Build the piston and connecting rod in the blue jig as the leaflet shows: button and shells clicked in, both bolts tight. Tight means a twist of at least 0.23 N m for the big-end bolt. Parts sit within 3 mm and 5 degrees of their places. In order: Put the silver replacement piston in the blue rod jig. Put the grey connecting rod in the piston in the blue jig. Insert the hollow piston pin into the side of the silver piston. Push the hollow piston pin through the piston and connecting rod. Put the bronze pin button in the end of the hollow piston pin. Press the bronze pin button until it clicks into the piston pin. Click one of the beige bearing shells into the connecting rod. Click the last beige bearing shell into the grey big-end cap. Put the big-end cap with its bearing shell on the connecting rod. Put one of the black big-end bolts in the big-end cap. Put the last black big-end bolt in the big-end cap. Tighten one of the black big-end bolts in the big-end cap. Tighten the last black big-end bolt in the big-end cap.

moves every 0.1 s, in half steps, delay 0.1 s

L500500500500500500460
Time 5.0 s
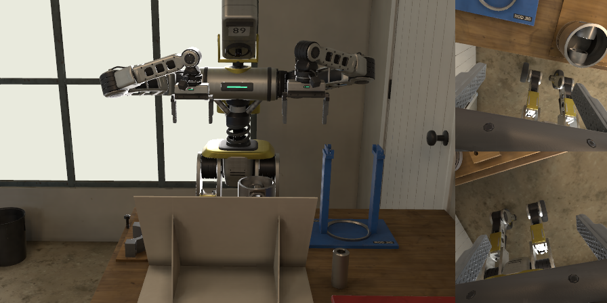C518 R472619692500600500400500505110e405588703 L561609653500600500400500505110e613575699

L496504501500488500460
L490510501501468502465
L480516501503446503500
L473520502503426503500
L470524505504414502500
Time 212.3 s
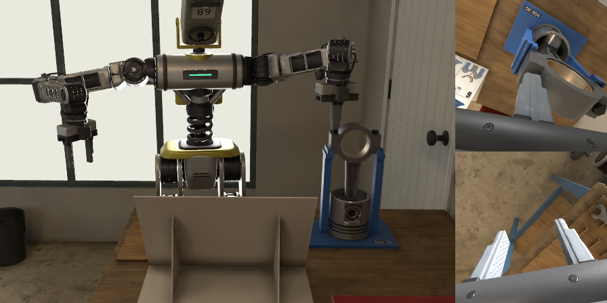C518 R390638637501600500561500579060e349591696 L578605621500600500599500514000e595561690

hold
hold
L497510500501502502500
L497508500501498502500
L497496500501478502500
L497486500501452502500
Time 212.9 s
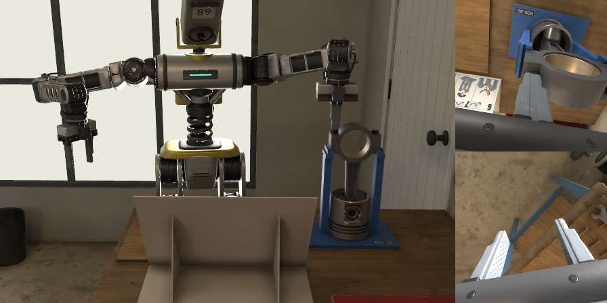C518 R390638637501600500561500579060e349591696 L578605621500600500600500497000e595562690

L499486498500420500500
L500496500500394500500e497490500
L500502500500384500500
L500500500500382500500
L500500500500382500500e498492501
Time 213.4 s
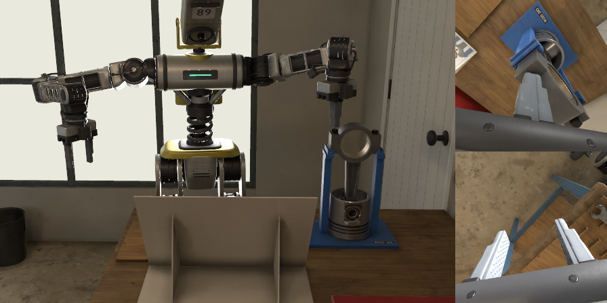C518 R390638636501600500561500579060e349591696 L578603620500600500574500567000e595560690

L503500500500382500500
L500500500500382500500
L500500500500382500500e498492501
L500500500501382502500
L500500500500382500500
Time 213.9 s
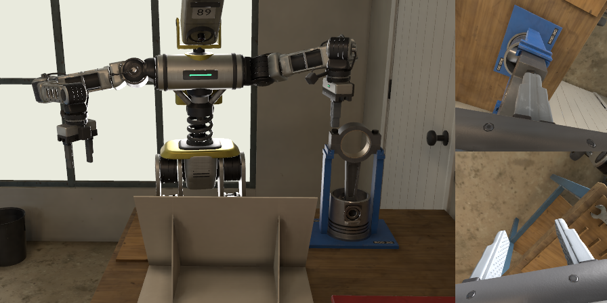C518 R390638636501600500561500579060e349591696 L578603620500600500463500593000e594558690

L500502500500382500500e498492504
L500500500500382500500
L500498500501382502500
L500500500501382502500e497492500
L500502500500382500500
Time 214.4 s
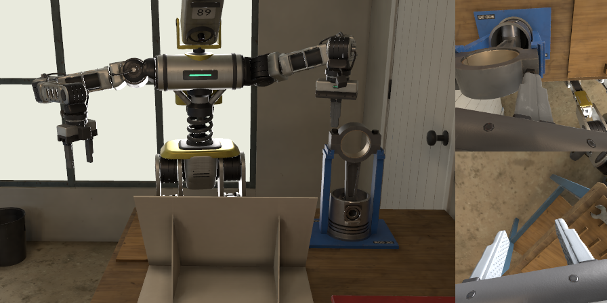C518 R390638636501600500561500579060e349591696 L578603620500600500402500518000e594557690

L500500500500382500500e497490503
L500500500500382500500
L500498500500382500500
L500500500500382500500e497488503
L500500500501382502500
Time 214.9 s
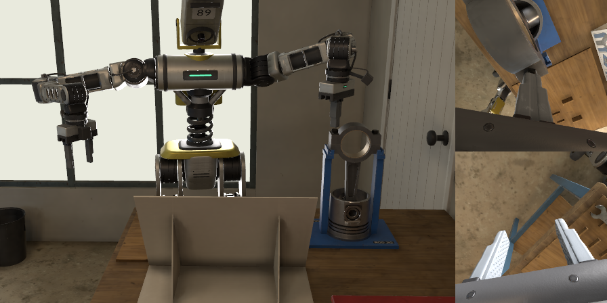C518 R390638636501600500561500579060e349591696 L578603620500600500440500420000e593555691

L498500501501384502500
L500502500500382500500e497490503
L500504500500382500500
L500506500500386500500
L500512500500406500500e497494500
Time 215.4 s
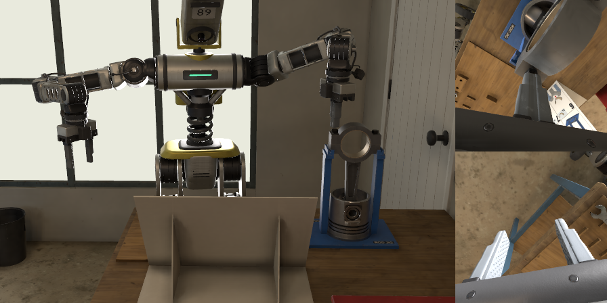C518 R390638636501600500561500579060e349591696 L578603621499600500545500411000e592552691

L500516500500442500500e498494501
L500512500500514500500e505512496
L500510500500582500500e510526496
L500510500500614500500e509522498
L500510500500620500500e506516498
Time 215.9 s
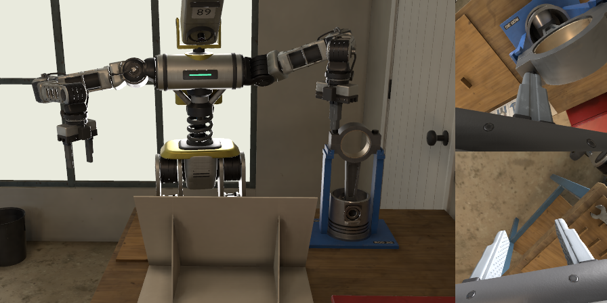C518 R390638637501600500561500579060e349591696 L578605621500600499560500420000e593553691

L500510500500622500500e505516496
L499510498501622502500e503512497
L499510498500620500500e503510497
L499510498500620500500e503510497
L499510498500622500500e503512497
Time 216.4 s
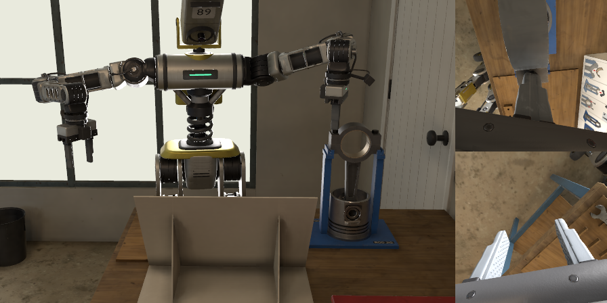C518 R390638637501600500561500579060e349591696 L578605621500600499456499410000e594556691

L499510498500622500500e503512497
L499510498500622500500e503512497
L499510498501620502500e503510500
L500510500501620502500e502506499
L502510499500620500500e501502502
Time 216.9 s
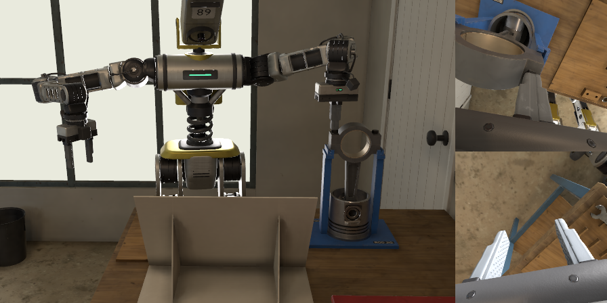C518 R390638637501600500561500579060e349591696 L578605621500600500400500501000e594558690

L502510499500622500500e502506499
L500510497500622500500e503510500
L500510497500620500500e503510500
L500510497498620501500e503508500
L497510497500622500500e503510500
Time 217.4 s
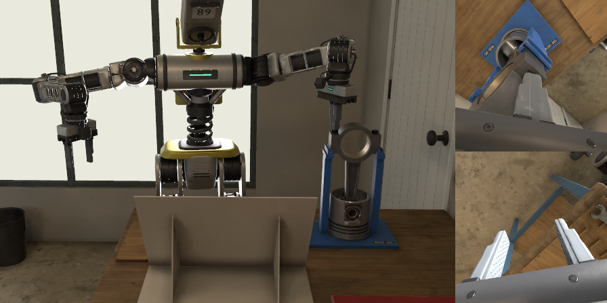C518 R390638637501600500561500579060e349591696 L578605621500600500456500590000e595559690

L497510497500622500500e503510500
L497510497500622500500e503510500
L499510498500620500500e503510500
L497510497500620500500e502508499
L499510498501622502500e502508499
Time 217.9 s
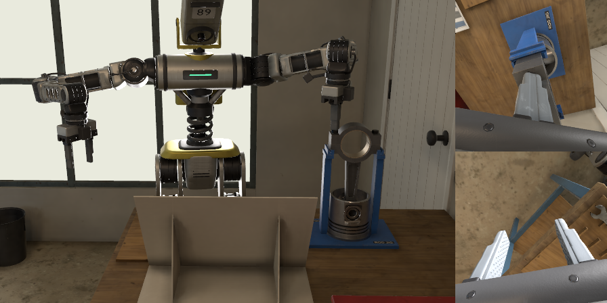C518 R390638637501600500561500579060e349591696 L578605621500600499562500579000e595561690

L499510498501622502500e503512500
L499510498500612500500e502508499
L499510498500572500500
hold
hold
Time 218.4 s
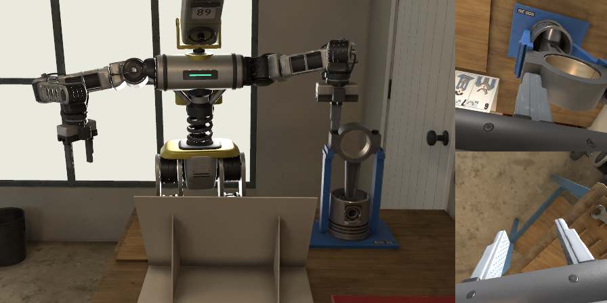C518 R390638637501600500561500579060e349591696 L578605621500600500600500495000e595562690

hold
L499496498500480503500
L499484498500452503500
L499486498500424500500
L498496501500402500500e498492501
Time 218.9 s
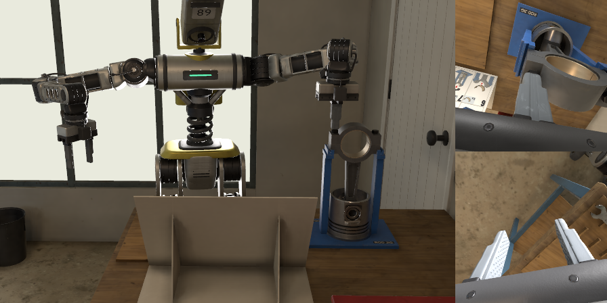C518 R390638636501600500561500579060e349591696 L578604620499600500599501510000e595562690

L500502500500390500500
L502500499500388500500
L500502500501390502500e498492501
L500502500501390502500
L500500500502390499500
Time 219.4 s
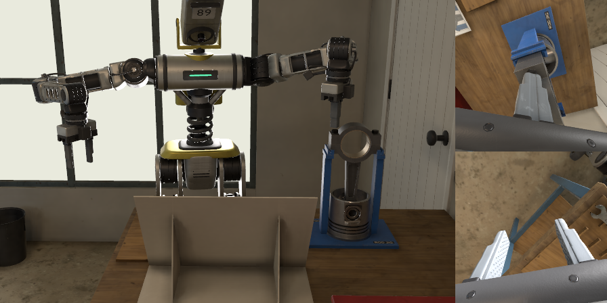C518 R390638636501600500561500579060e349591696 L578603620499600500546501589000e595560690

L500500500502390499500e497492500
L500500500500388500500
L500498500500388500500
L500500500500390500500e498492501
L500500500500390500500
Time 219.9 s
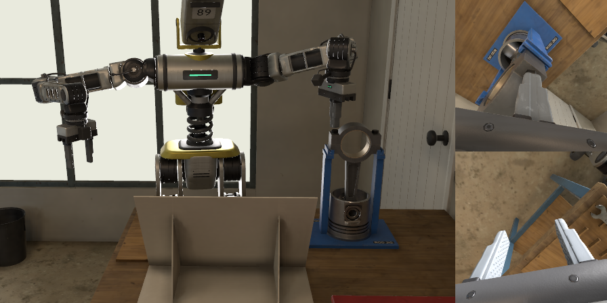C518 R390638636501600500561500579060e349591696 L578603620500600500446500584000e594559690

L500500500500390500500
L500500500501390502500e497492503
L500500500501388502500
L500500500500388500500
L500502500500390500500e498490504
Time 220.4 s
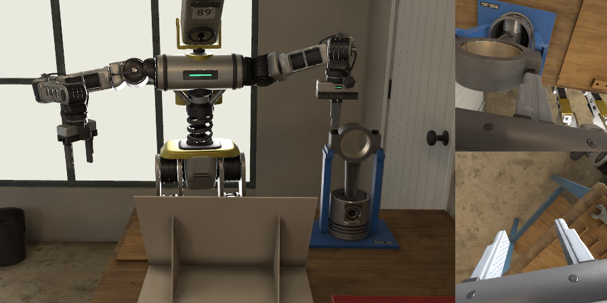C518 R390638636501600500561500579060e349591696 L578603620500600500400500495000e594556690

L501500502500390500500
L500498500500390500500
L500500500500390500500
L500500500500390500500e497490503
L500502500500390500500
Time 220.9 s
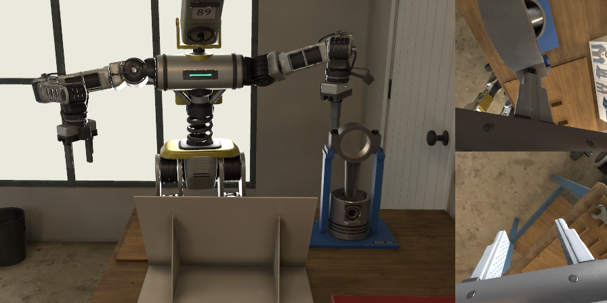C518 R390638636501600500561500579060e349591696 L578603621500600500463500407000e593554691

L500502500500388500500
L500506500501392502500e497492503
L500512500500412500500
L500516500500446500500
L500514500500514500500e507518499
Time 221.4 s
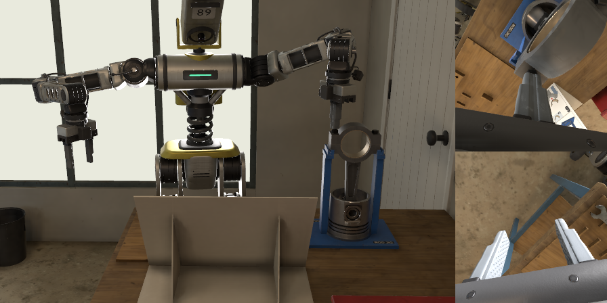C518 R390638636501600500561500579060e349591696 L578605620500600500547500412000e592553691

L500510500500576500500
L500510500500606500500
L500510500500614500500
L500510500500614500500e503510497
L499510498501614502500e502506499
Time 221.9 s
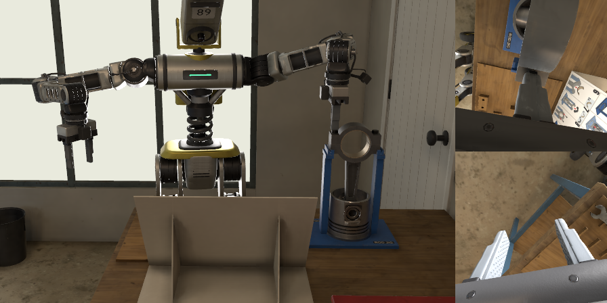C518 R390638637501600500561500579060e349591696 L578605621500600499490499401000e594557691

L499510498500614500500e503508500
L499510498500614500500e503512497
L499510498500614500500e503512497
L499510498500614500500e503508500
L499510498500614500500e502506499
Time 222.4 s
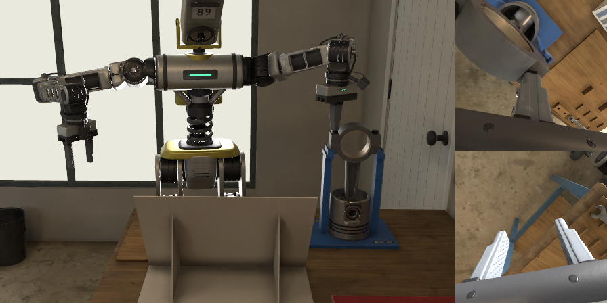C518 R390638637501600500561500579060e349591696 L578605621500600499409500459000e594558691

L499510498500612500500e500502497
L499510498501612502500e500504497
L499510498500614500500e502506499
L497510497500614500500e502508499
L496510498500614500500e503510500
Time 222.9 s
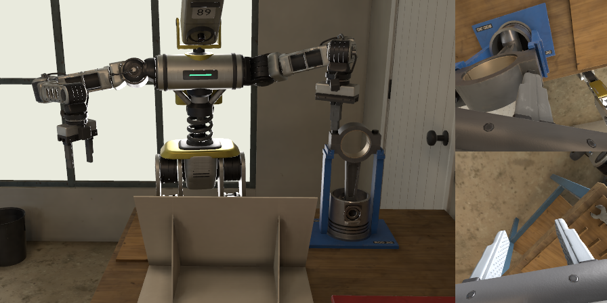C518 R390638637501600500561500579060e349591696 L578605621500600500419500558000e595559691

L496510498500614500500e503510500
L497510500500614500500e503508500
L497510500501614502500e502508499
L497510500501614502500e503510500
L497510500500614500500e503512497
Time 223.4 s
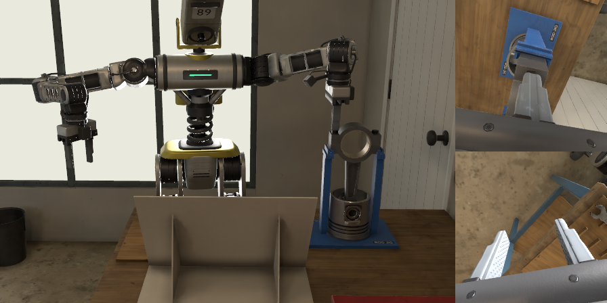C518 R390638637501600500561500579060e349591696 L578605621500600499509501600000e595560690

L497510500500614500500e502508499
L499510498500614500500e502506499
L502510499500614500500e503508500
L502510499500614500500e503508500
L504510499500606500500e502508499
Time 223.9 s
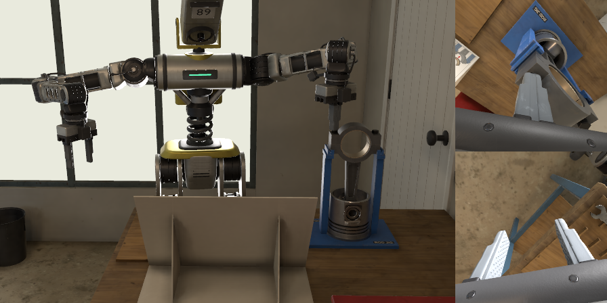C518 R390638637501600500561500579060e349591696 L577605621500600499591500541000e595562690

L504510499500566500500
L504510499500524500500
L504510499500506500500
hold
hold
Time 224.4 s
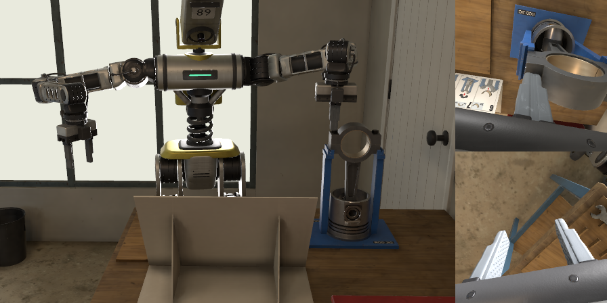C518 R390638637501600500561500579060e349591696 L577605621500600499600500492000e595562690

L506504498500498500500
L506498498500490500500
L504494499500464500500
L500490500500438500500
L498492501500416500500e497488500
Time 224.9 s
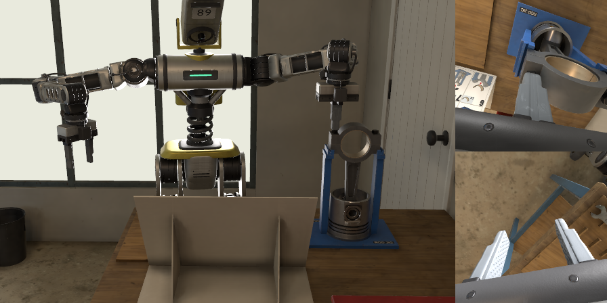C518 R390638636501600500561500579060e349591696 L578605621500600500599500512000e595562690

L500496500500402500500
L500498500501396502500
L500500500501396502500
L500500500500396500500e499494498
L500500500502398499500
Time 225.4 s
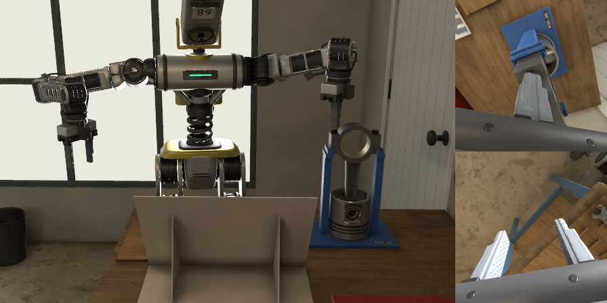C518 R390638636501600500561500579060e349591696 L578604621499600500550501587000e595561690

L500500500500408500500
L500502500500420500500e498494501
L500500500500442500500
L499498498500464500500
L500500500500484500500
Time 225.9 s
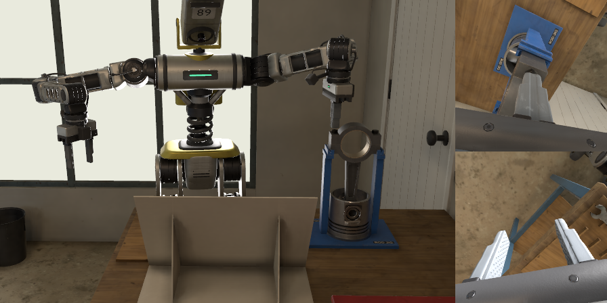C518 R390638636501600500561500579060e349591696 L578604621500600499480501598000e595559690

hold
hold
hold
L500500500501500502525
hold
L500500500500500500500
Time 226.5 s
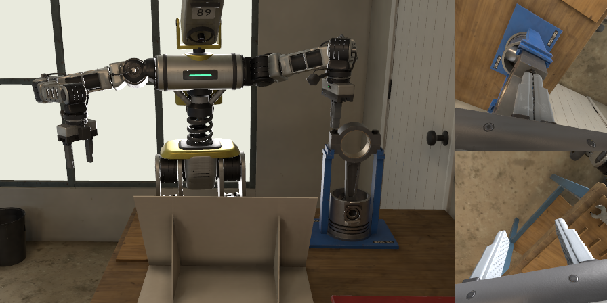C518 R390638636501600500561500579060e349591696 L578604621499600500476500597016e595559690

hold
hold
hold
L499506498
L499512498
L500514500
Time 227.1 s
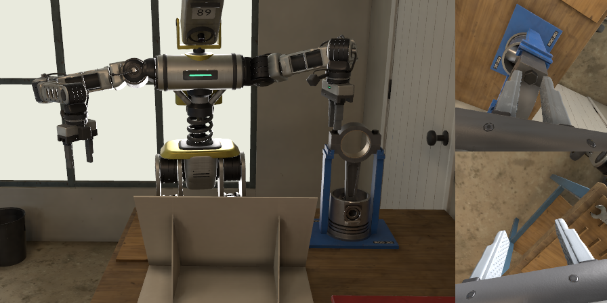C518 R390638636501600500561500579060e349591696 L578604620499600500476500597025e595559690

L500512500
L498508501
hold
L500500500500498500500
hold
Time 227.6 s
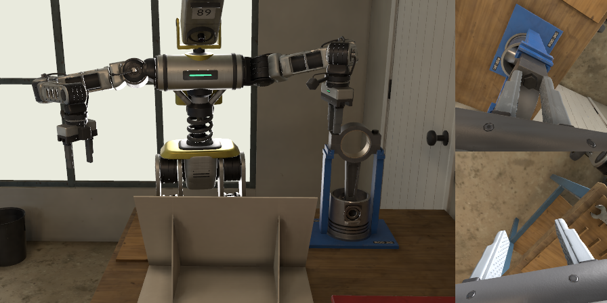C518 R390638636501600500561500579060e349591696 L578607621500600500476500597025e595560690

hold
L500500500500500500475
hold
hold
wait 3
L500500500500510500500
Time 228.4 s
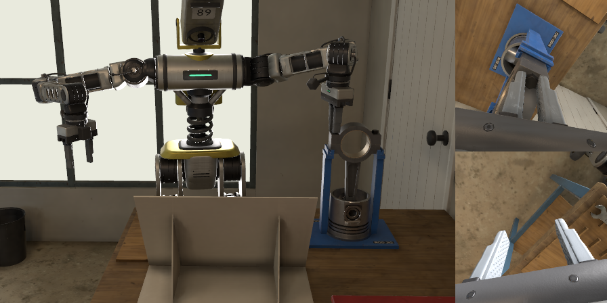C518 R390638636501600500561500579060e349591696 L578607620500600500475500597016e595560690

L500500500500522500500
L500500500500536500500
L500500500500544500500
L500500500500546500500e499496498
L500500500499542498500
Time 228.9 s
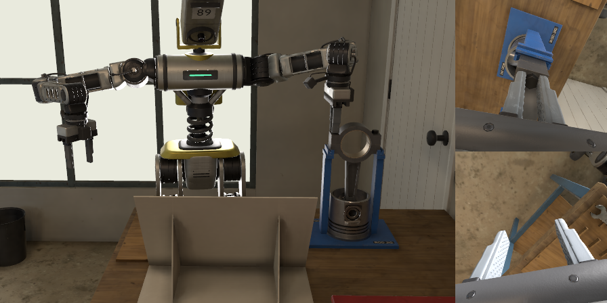C518 R390638636501600500561500579060e349591696 L578607620499600500498500600016e595561690

L499500498499530498500
L499500498500516500500
L500500500500508500500
hold
hold
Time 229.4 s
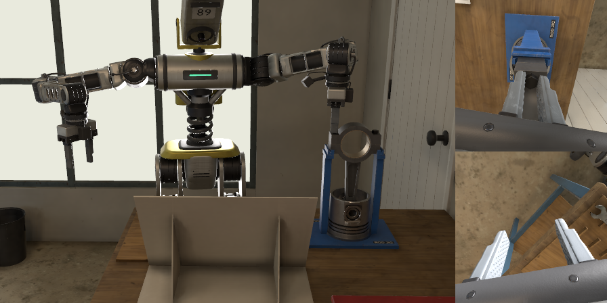C518 R390638636501600500561500579060e349591696 L578607621500600500519500598016e595561690

L499500498500502500515
L499500498500502500508
hold
hold
hold
hold
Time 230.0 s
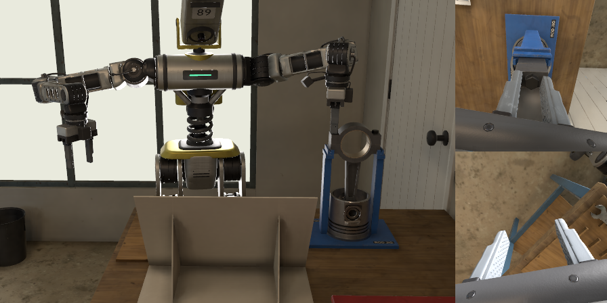C518 R390638636501600500561500579060e349591696 L577607620500600500520500598024e595561690

L501482502
L501464504
L500452521
L500450545
L502456575
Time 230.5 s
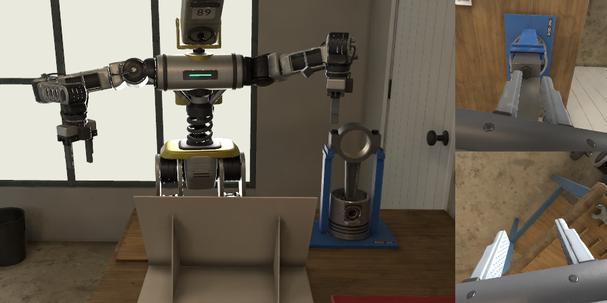C518 R390638636501600500561500579060e349591696 L578599624500600500521500598024e595559691

L502466594e531506572
L503472595
L501476587
L500484564
L500490540
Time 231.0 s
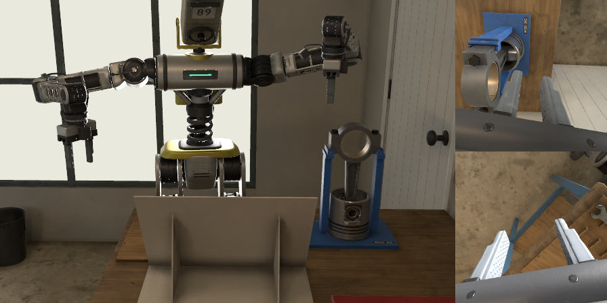C518 R390638636501600500561500579060e349591696 L578590647500600499521501598024e602562708

L501496520
L500498506
hold
hold
hold
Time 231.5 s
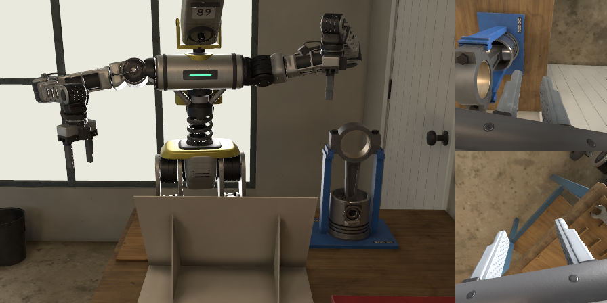C518 R390638636501600500561500579060e349591696 L578589650500600500520500598024e603563712

hold
hold
hold
hold
hold
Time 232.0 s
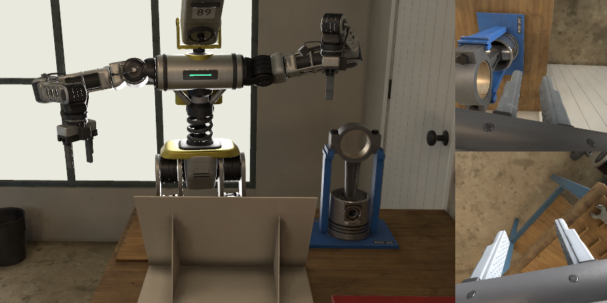C518 R390638636501600500561500579060e349591696 L578589650500600500520500598024e603563712

hold
hold
hold
hold
hold
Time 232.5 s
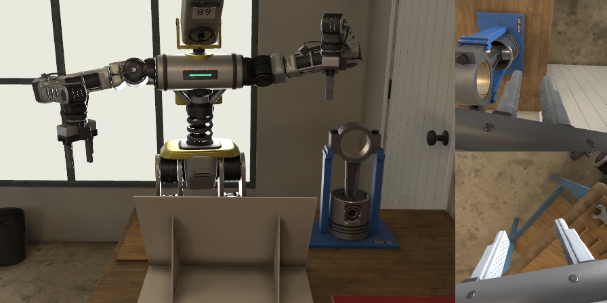C518 R390638636501600500561500579060e349591696 L578589650500600500520500598024e603563712

done
